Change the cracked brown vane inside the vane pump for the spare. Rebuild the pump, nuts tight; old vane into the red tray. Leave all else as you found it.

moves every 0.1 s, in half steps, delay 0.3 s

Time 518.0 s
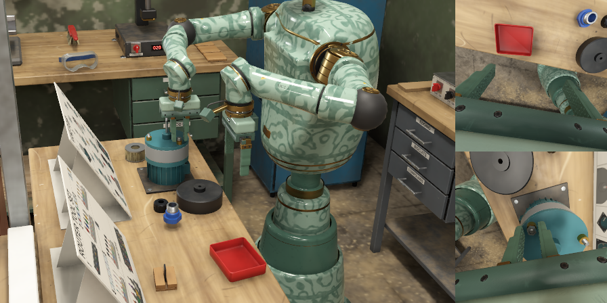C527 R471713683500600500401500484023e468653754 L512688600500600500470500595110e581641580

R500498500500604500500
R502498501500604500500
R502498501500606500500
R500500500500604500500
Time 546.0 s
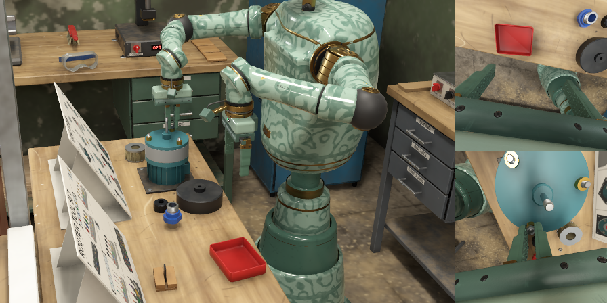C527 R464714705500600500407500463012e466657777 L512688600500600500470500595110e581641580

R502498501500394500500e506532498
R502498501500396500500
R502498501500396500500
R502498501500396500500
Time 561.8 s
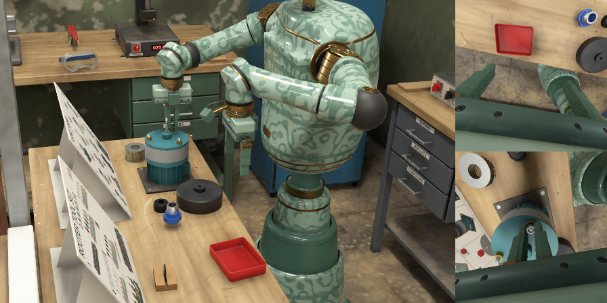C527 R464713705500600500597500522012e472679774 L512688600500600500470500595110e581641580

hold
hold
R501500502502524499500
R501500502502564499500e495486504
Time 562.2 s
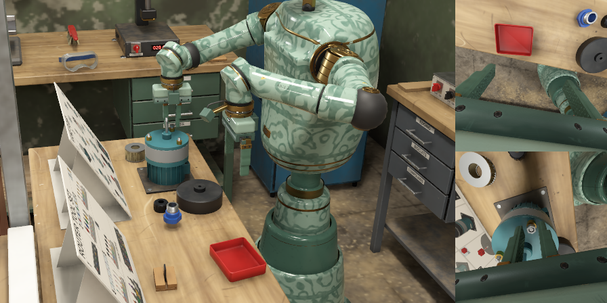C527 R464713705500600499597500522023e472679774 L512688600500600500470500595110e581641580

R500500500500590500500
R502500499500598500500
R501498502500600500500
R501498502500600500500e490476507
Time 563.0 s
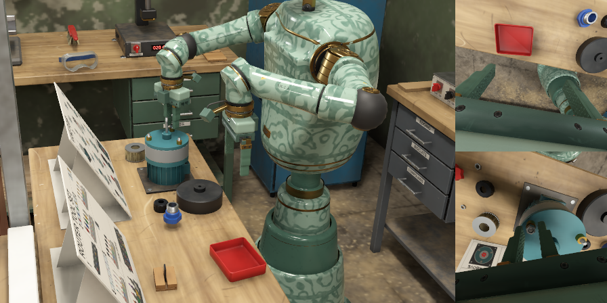C527 R464713705500600500566500424023e469671776 L512688600500600500470500595110e581641580

R502500501500598500500e495476506
R500498500500598500500
R500498500500598500500
R500500500500598500500
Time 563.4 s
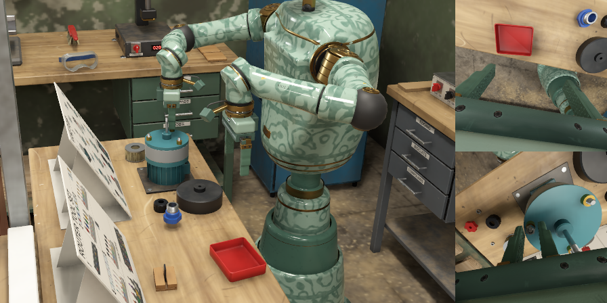C527 R464713705500600500495500400023e467665777 L512688600500600500470500595110e581641580

R500498500500598500500e496480501
R501498502500598500500
R501500502500600500500
R500498500500598500500
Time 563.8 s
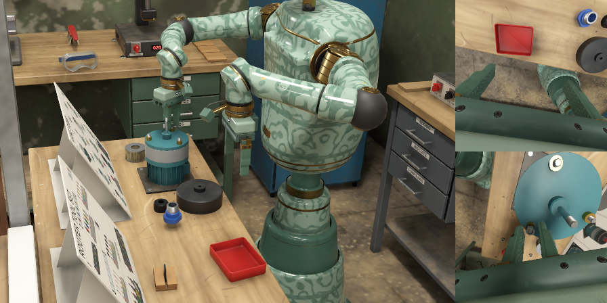C527 R464713705500600500428500431023e466659777 L512688600500600500470500595110e581641580

R502498499500598500500
R502498499500600500500
R500498500500598500500
R501498502500598500500
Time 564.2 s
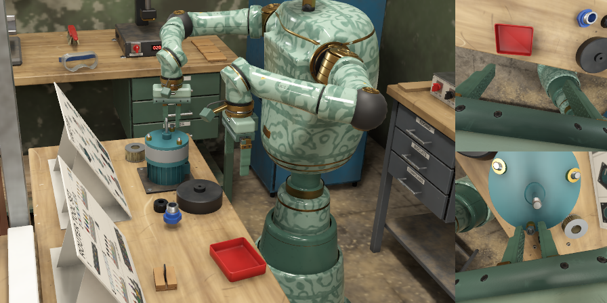C527 R464713705500600500400500500023e466653777 L512688600500600500470500595110e581641580

R501498502500576500500
R500498500498536501500
R500500500498508501500
Re501510502
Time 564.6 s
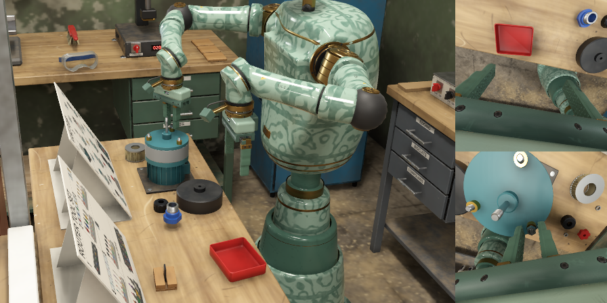C527 R464712705500600500426500567023e465647776 L512688600500600500470500595110e581641580

hold
hold
hold
R502498499500500500477
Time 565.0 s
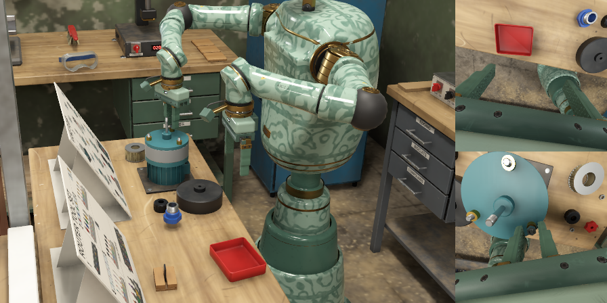C527 R464712705500600500432500574023e465646776 L512688600500600500470500595110e581641580

hold
hold
hold
R502500499499476498500
R502500499499436498500
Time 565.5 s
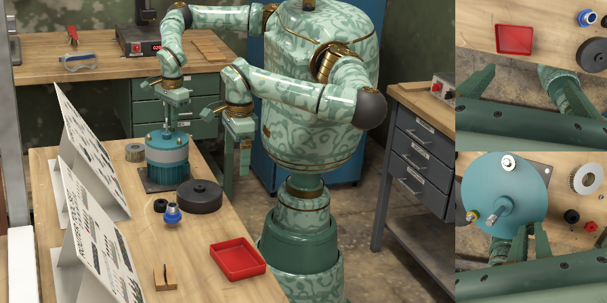C527 R464712705500600500432500574012e466646776 L512688600500600500470500595110e581641580

R502500501500408500500
R502500501500398500500
R501500502500398500500
R501500502500400500500
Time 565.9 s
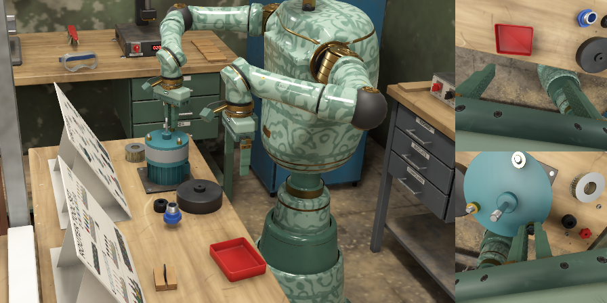C527 R464712705500600500417500556012e466648776 L512688600500600500470500595110e581641580

R500500500500398500500
R500500500500400500500
R498500501500400500500e504534501
R498500501500400500500
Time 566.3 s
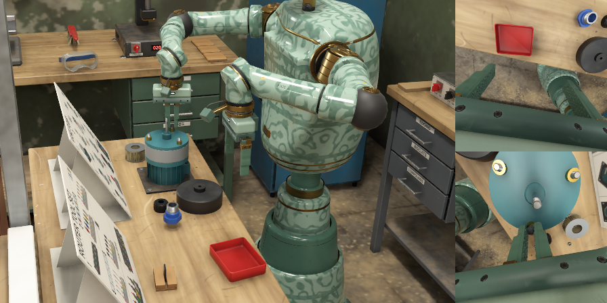C527 R464712705500600500402500482012e466654777 L512688600500600500470500595110e581641580

R498500501498400501500
R498500501498398501500
R498500499499400502500
R498500499499398502500
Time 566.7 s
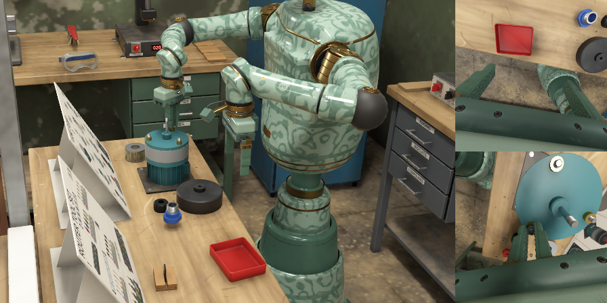C527 R464713705501600500442501418012e467660777 L512688600500600500470500595110e581641580

R498500499498400501500e508534498
R498500499498398501500
R497500497498398501500
R497500497498398501500
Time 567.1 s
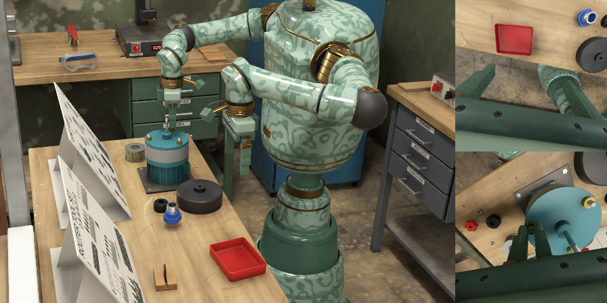C527 R464713705500600500516500401012e468665777 L512688600500600500470500595110e581641580

R497500497498398501500e512534492
R499500496499398502500
R499500496498400501500
R499500496498400501500
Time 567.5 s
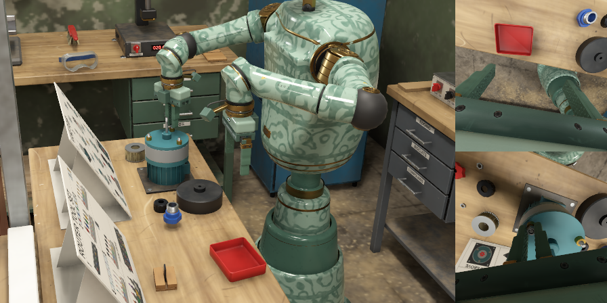C527 R464713706501600500581500441012e469672776 L512688600500600500470500595110e581641580

R501500496498422501500
R501496496498462501500
R501492498
R501490498
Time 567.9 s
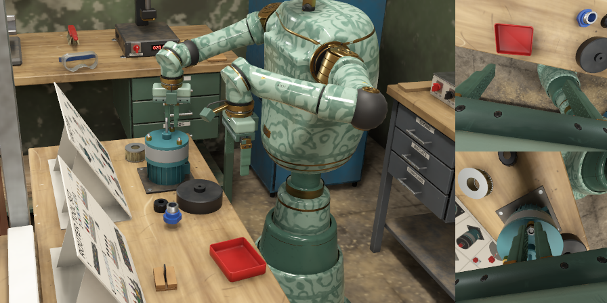C527 R464713706500600500599500514012e472678774 L512688600500600500470500595110e581641580

R501492498
hold
hold
hold
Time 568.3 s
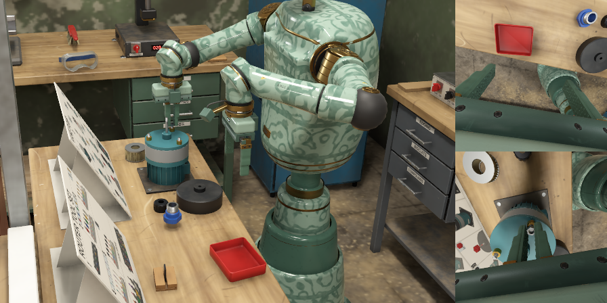C527 R464712706500600500595500531012e472678774 L512688600500600500470500595110e581641580

hold
R501486502500512500500e496492499
R501474504500528500500
R505470517500556500500
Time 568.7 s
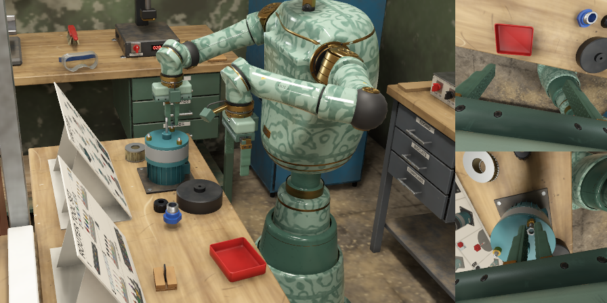C527 R464711705500600500595500531012e472678774 L512688600500600500470500595110e581641580

R510472533500580500500
R515484543500592500500
R517502549501598498500
R514516548501600498500e505484553
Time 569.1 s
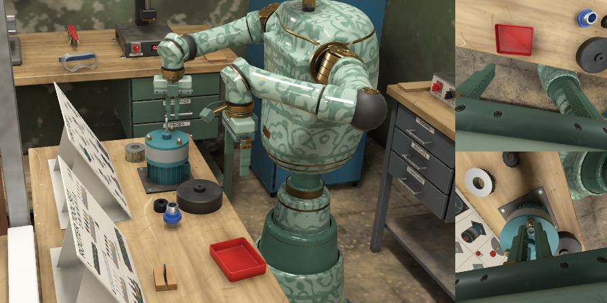C527 R464706708499600499600501499012e470673776 L512688600500600500470500595110e581641580

R513526544499598498500e510496547
R514536540500598500500e509500545
R513540536500598500500e510502539
R509542531500596500500e512506532
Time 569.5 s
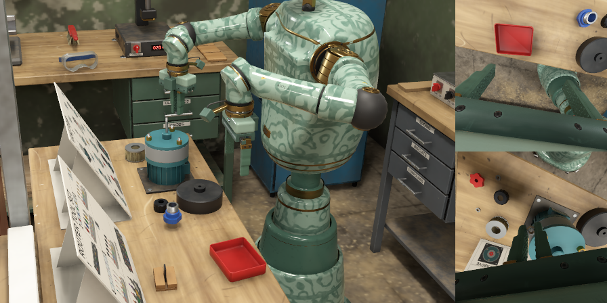C527 R467707718500600500573500432012e469665787 L512688600500600500470500595110e581641580

R508546527500598500500
R507546523500598500500
R508548520500596500500
R507550517500596500500
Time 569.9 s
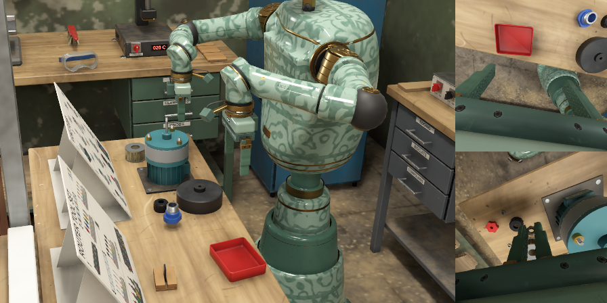C527 R470716725499600500506500400012e471666796 L512688600500600500470500595110e581641580

R505550515500598500500
R504552513500598500500
R503552510500598500500
R502552508500596500500e512530505
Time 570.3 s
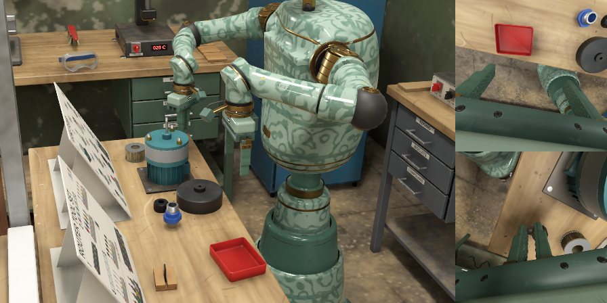C527 R471728729500600501437500423012e473668801 L512688600500600500470500595110e581641580

R504552505500598500500
R503552503498596501500
R501550504498590501500
R501540502500566500500
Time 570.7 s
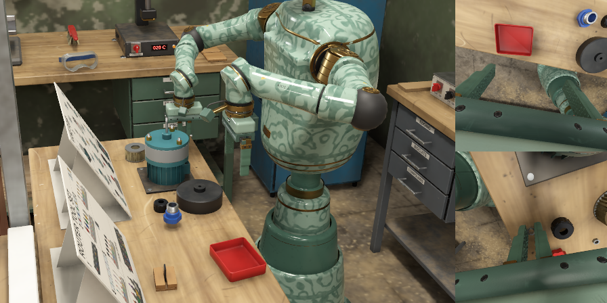C527 R472740731500600501401500487012e476673802 L512688600500600500470500595110e581641580

R502528499500538500500
R502518499501516502500
R502510501
R501504502500500500500
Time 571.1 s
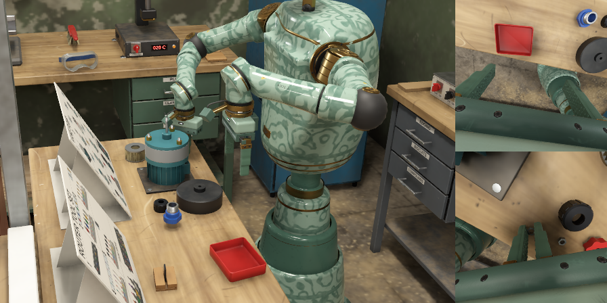C527 R472750732501600500410500543012e478679802 L512688600500600500470500595110e581641580

hold
hold
R501502502500500500500
R501500502500500500511
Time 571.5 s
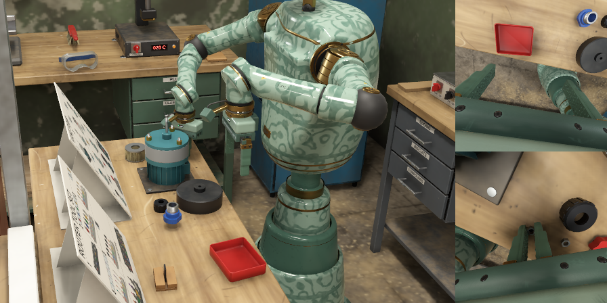C527 R472751732500600500412500547012e478680802 L512688600500600500470500595110e581641580

hold
R500498500
R502486499
R502470499
R499442496500510500500
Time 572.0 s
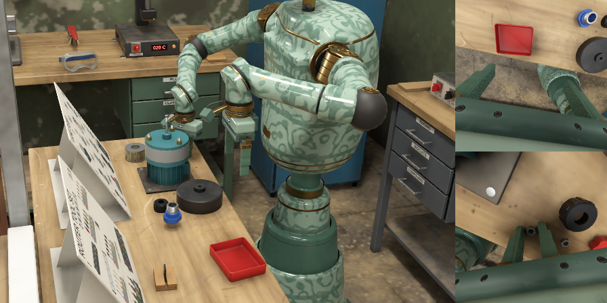C527 R472751732500600500412500548023e478680802 L512688600500600500470500595110e581641580

R495418489500518500518
R493406477500524500500
R490402467502526499500
R487402456502526499500
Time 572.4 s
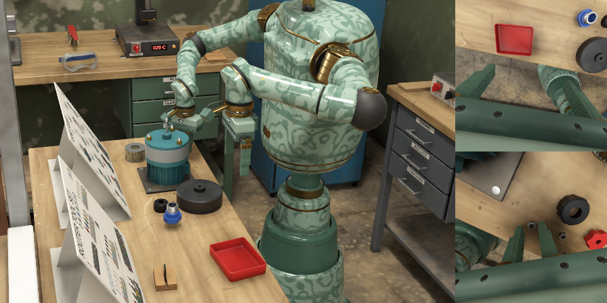C527 R472744732500600500413500550023e477676802 L512688600500600500470500595110e581641580

R486406446500526500500
R484412440499526498500
R482418434499524498500
R480424429500524500500
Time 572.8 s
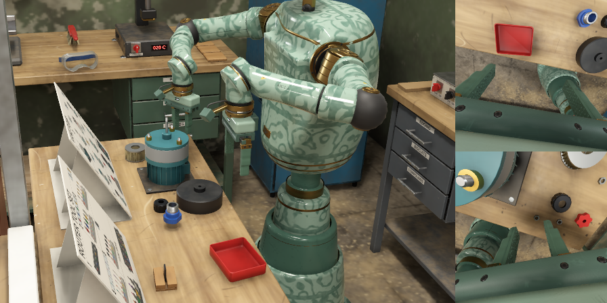C527 R470723725500600500425500566041e471664796 L512688600500600500470500595110e581641580

R479432423500526500500
R478444421500524500500
R480460427500522500500e501476427
R485486444498516501500
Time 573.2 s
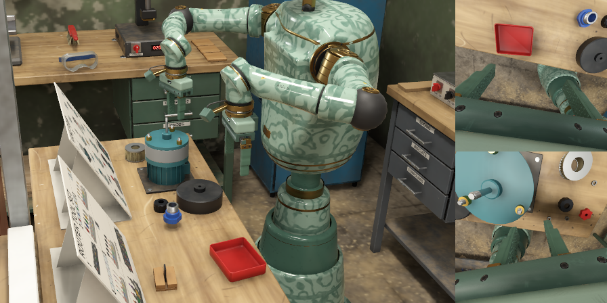C527 R466705710500600500439500579041e466650782 L512688600500600500470500595110e581641580

R491512463499510502500
R495540485499506502500
R499560496
R501554502
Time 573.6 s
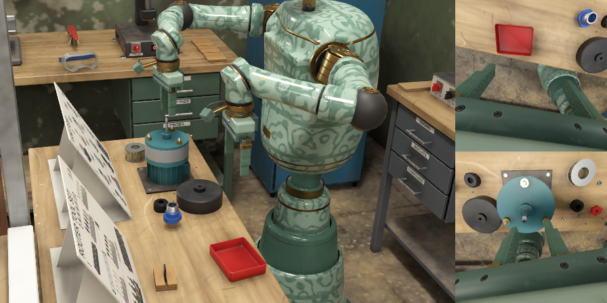C527 R462696694501600500452500588041e466643766 L512688600500600500470500595110e581641580

R501538502500500500500
R501520502
hold
hold
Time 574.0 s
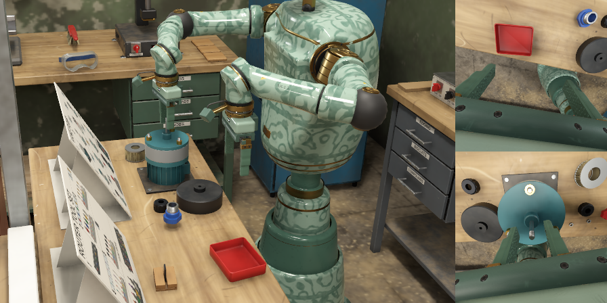C527 R461707692500600500455500589041e466650764 L512688600500600500470500595110e581641580

R501504502
R500512500
R502522499
R502528499
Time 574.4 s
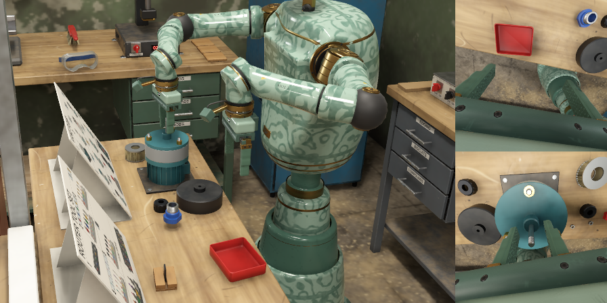C527 R461710692500600500455500589041e466652764 L512688600500600500470500595110e581641580

R501522502
R501512502498500501500
R501506502
hold
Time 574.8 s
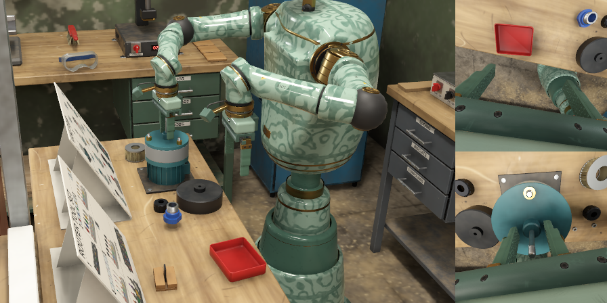C527 R461715692500600500455500589041e466655764 L512688600500600500470500595110e581641580

hold
R500498500500500500460
hold
hold
hold
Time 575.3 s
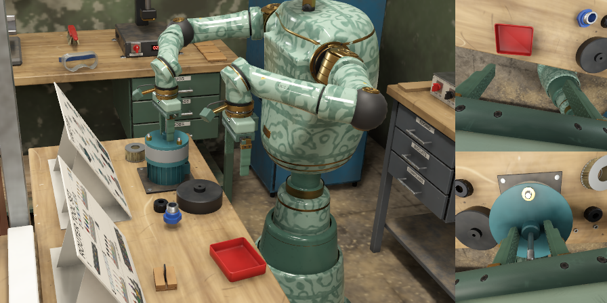C527 R461716692500600499455501589041e467656764 L512688600500600500470500595110e581641580

hold
R502494499
R502488499
R502476499
R501468502
R501462502
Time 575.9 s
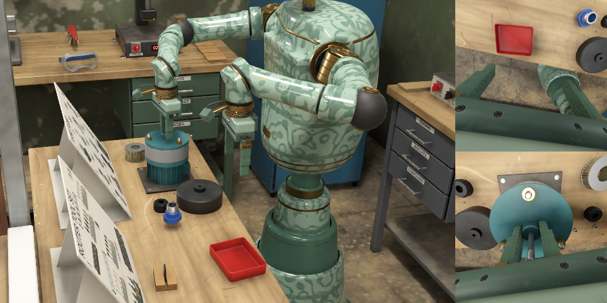C527 R461716692500600500455500589027e467656764 L512688600500600500470500595110e581641580

R500462500
R500472500
R502482499
hold
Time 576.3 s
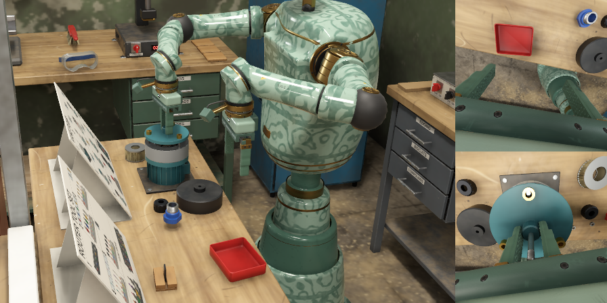C527 R461710692500600499455501589027e466652764 L512688600500600500470500595110e581641580

hold
hold
R500492506 L495500512501500502460
R498486515 L489502526499500504460
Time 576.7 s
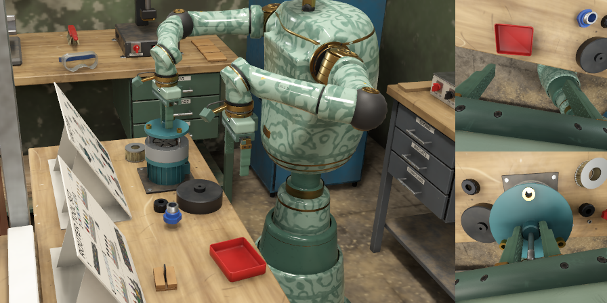C527 R461706692500600499455501589027e466649764 L512688600500600500470500595110e581641580

R493484533 L480504550498500507460
R490488551 L471506569497500509460
R487490573e499502567 L465508584495500512460
R484492586 L461510591496500514481
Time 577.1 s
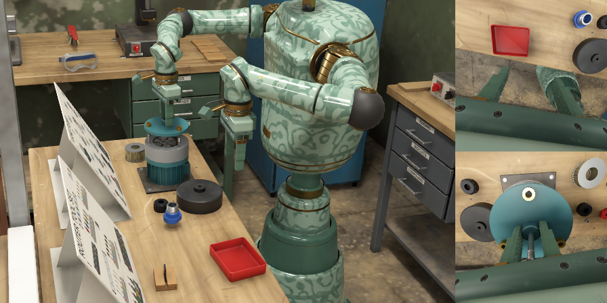C527 R461705694500600499455501589027e466649766 L510689604498600499470500595059e579641580

R483494595 L461510591498500515500
R481496598 L461510591498500515500
R482496599 L461510591498500513500
R481498598 L461512591498500513500
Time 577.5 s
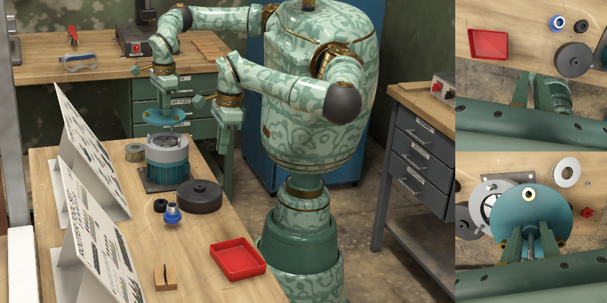C527 R457703711500600499455501589027e466649780 L501691622489599496470501595011e567639581

R483500595 L461512591496500516500
R484500591 L460512589496500516500
R486500577 L460514589498500515500
R489500562 L461514591498500515500
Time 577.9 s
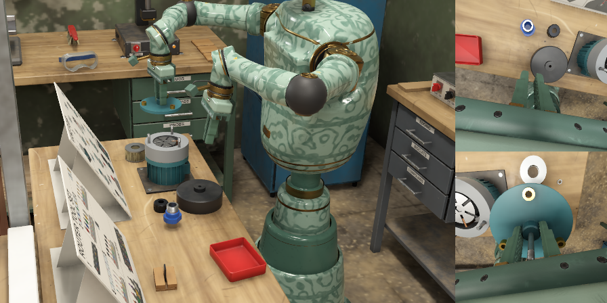C527 R453703732500600499455501589027e470649800 L492694642479598493469500595011e549637587

R493498540 L460514589496500514500
R497496524 L460516589496500514500
R499496511 L460518587496500516500
L462520587496500516500
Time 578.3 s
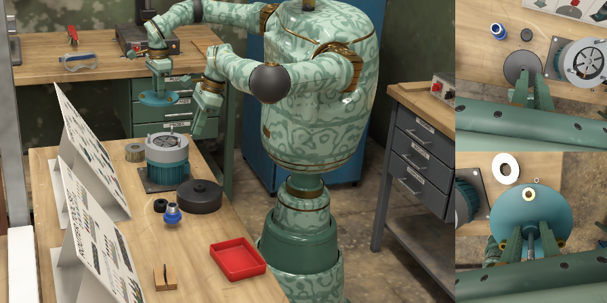C527 R450704748500600499455501589027e477649814 L483697662469595490469500595011e529635599

L462524587496500516500
L464528580498500515500
L472530561497502511500
L482532539498502509500
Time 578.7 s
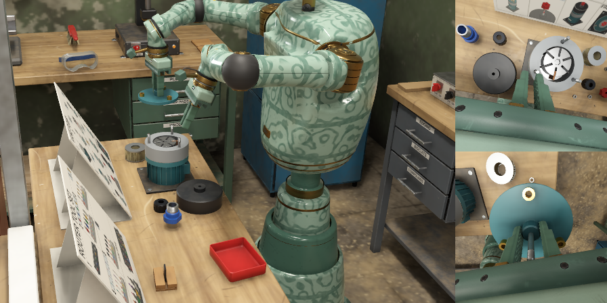C527 R449704750500600499455501589027e478649816 L473701682460590486469500595011e513636618

L491530519500500506500
L497526505
hold
L501504498
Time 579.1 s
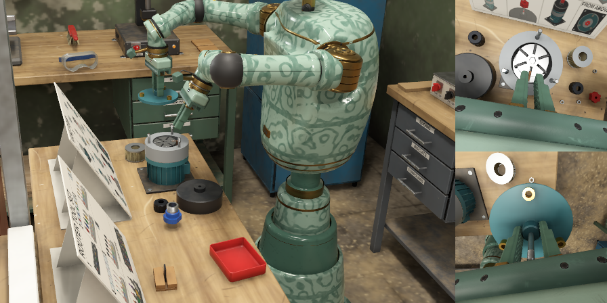C527 R449704750500600499455501589027e478649816 L468708694453587485469500595011e505640633

hold
hold
hold
hold
